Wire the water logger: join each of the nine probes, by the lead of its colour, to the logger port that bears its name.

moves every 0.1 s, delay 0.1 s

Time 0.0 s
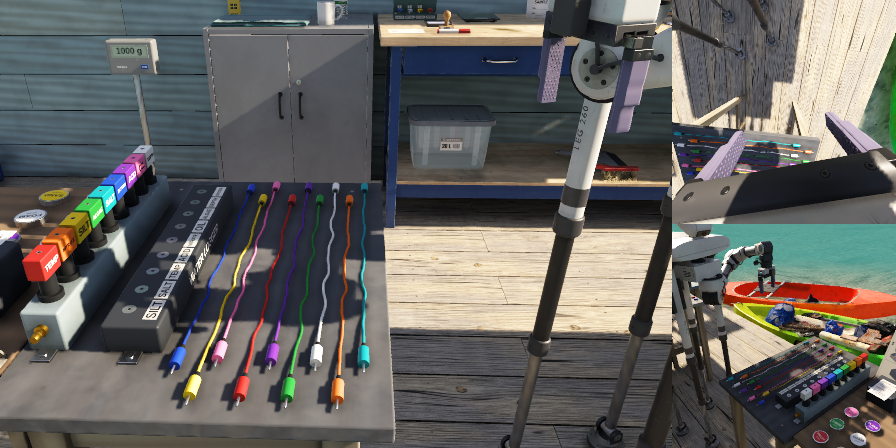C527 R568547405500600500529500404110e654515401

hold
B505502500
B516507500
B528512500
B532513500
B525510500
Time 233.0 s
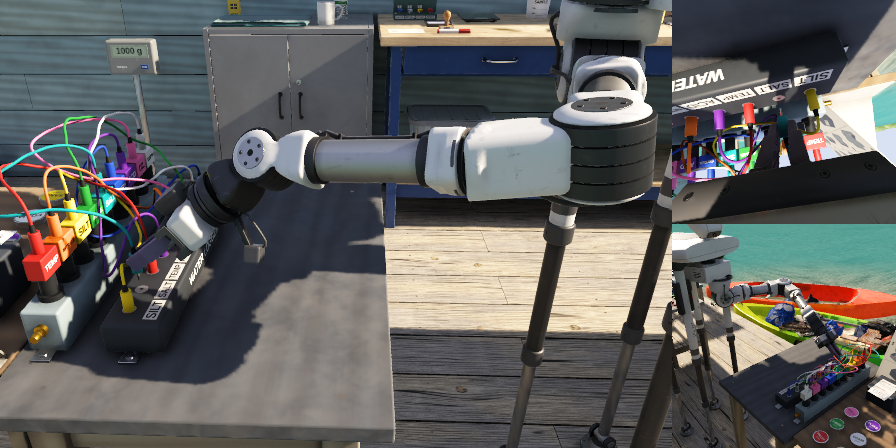C527 R432599415420560505494500400013e562549379

R500507499
R500508500
R500509500
R500509500
R500510500
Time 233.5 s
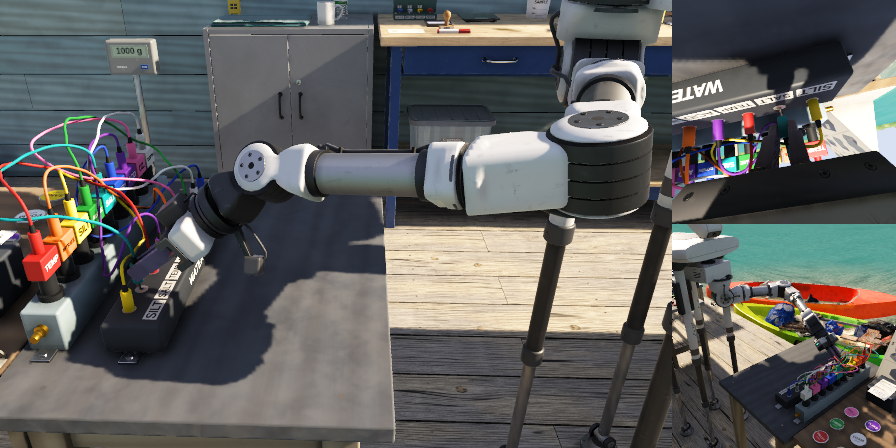C527 R432602414419559505494500400013e563552379

hold
hold
hold
R499507500499499499500
R499511500499499498500
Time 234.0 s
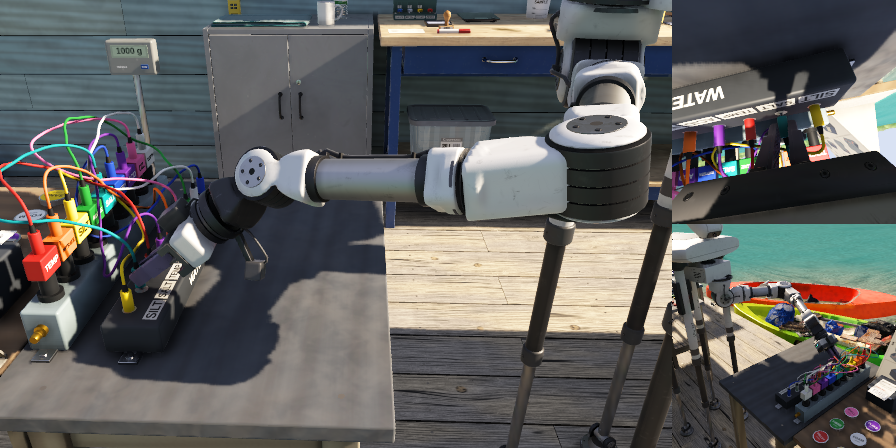C527 R432604414420560505494500400013e562553380

R499515499500500497500e495499502
R499517499
R499516499
R499515499
R499515499500499496500
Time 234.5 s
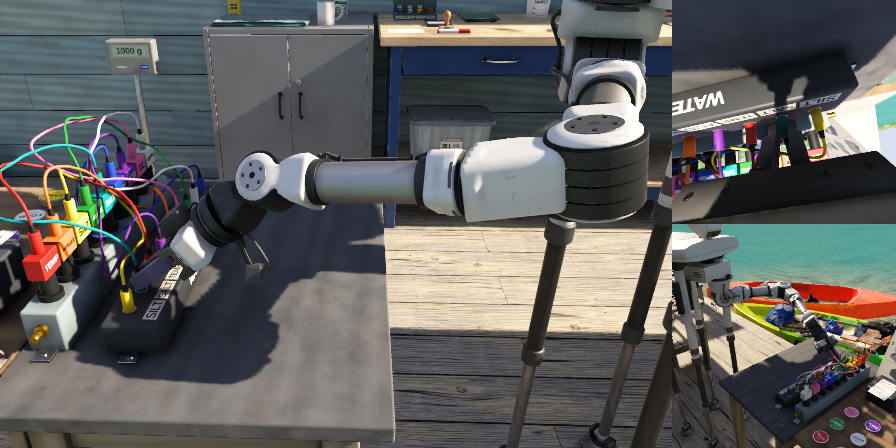C527 R432605415420560505494500400013e562553380

hold
hold
R499510499500500497500
R499505499500500498500
R499502499500500499500
R499500500
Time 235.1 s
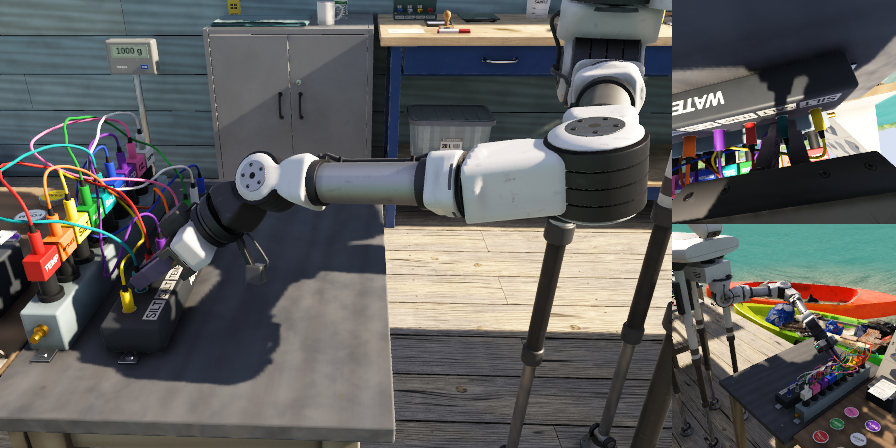C527 R432605414420560505494500400013e562553380

R499499500
hold
hold
R499499499500499500515
hold
hold
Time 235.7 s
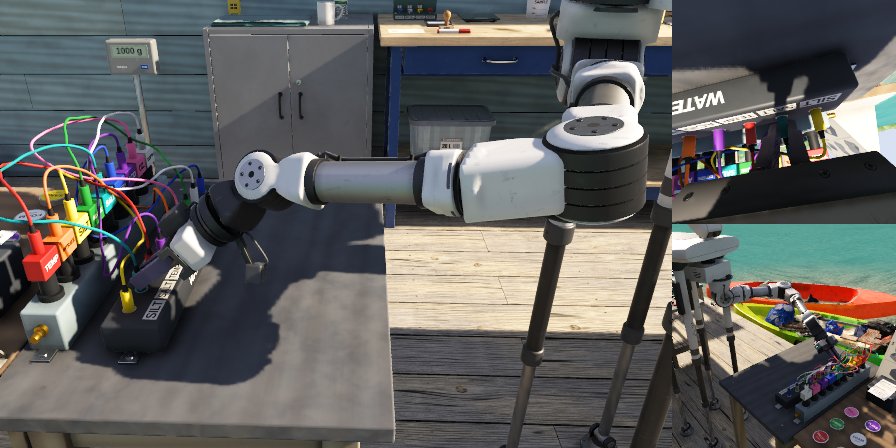C527 R432605414421561504495500400021e562553380

hold
hold
hold
R506496500
R515489500
R527480499e525484490
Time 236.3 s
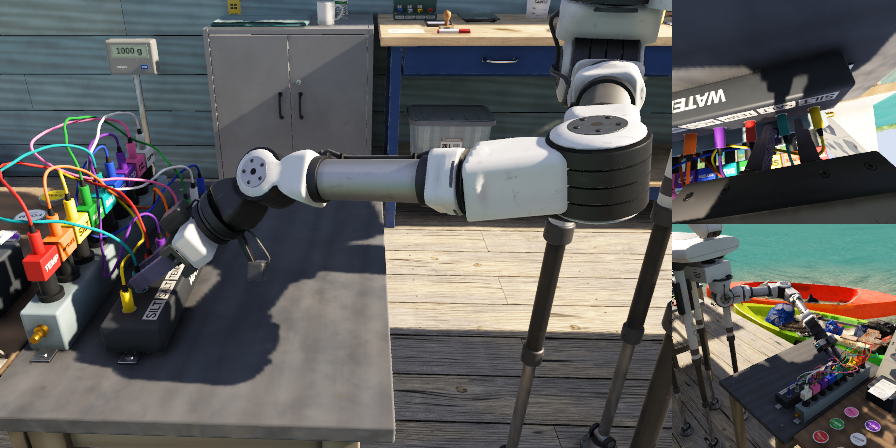C527 R435603414421561504495500400028e565552379

R538473498
R543469498
R544468499e543473492
R540471499
R533476499
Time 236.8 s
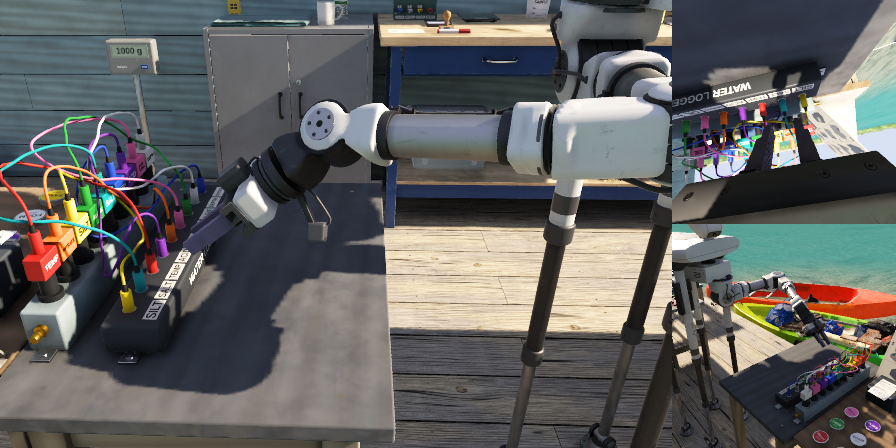C527 R456586413420560504495500400028e585539374

R524483499
R515489500
R508494500
hold
hold
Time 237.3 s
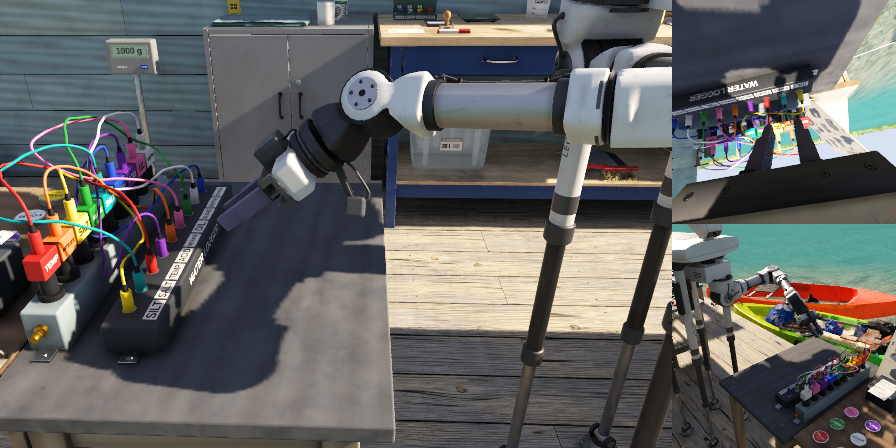C527 R464581413420560504495500400028e593535374

R500500500
hold
hold
hold
hold
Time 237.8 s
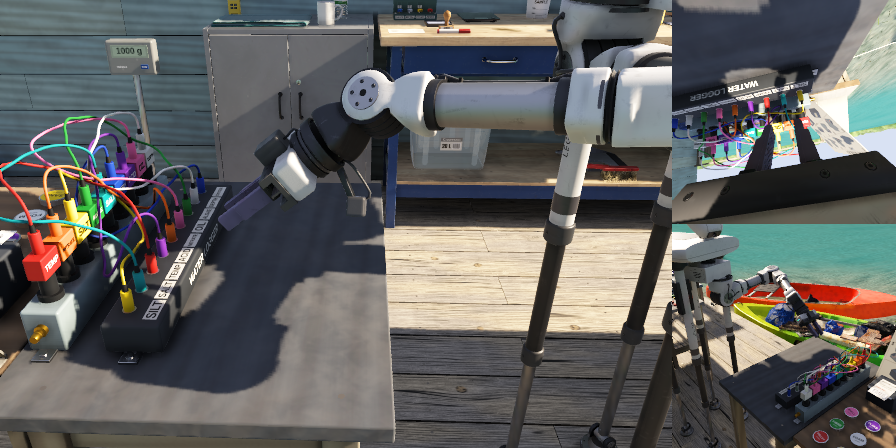C527 R464581413420560504495500400028e593535374

hold
hold
hold
hold
hold
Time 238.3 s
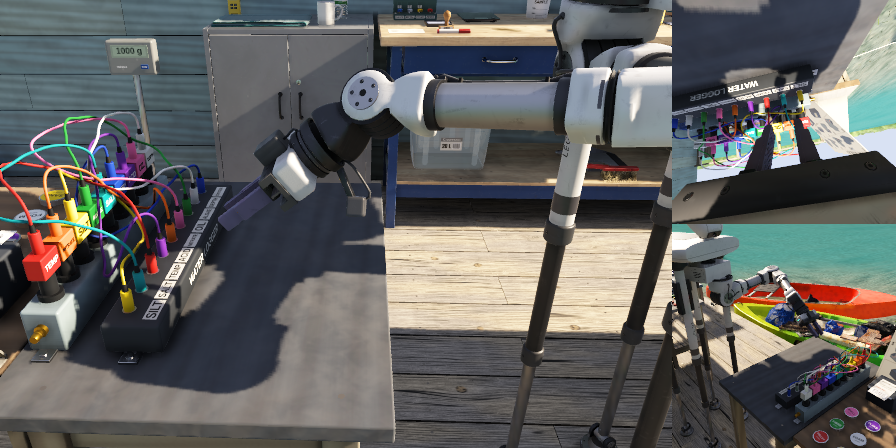C527 R464581413420560504495500400028e593535374

done
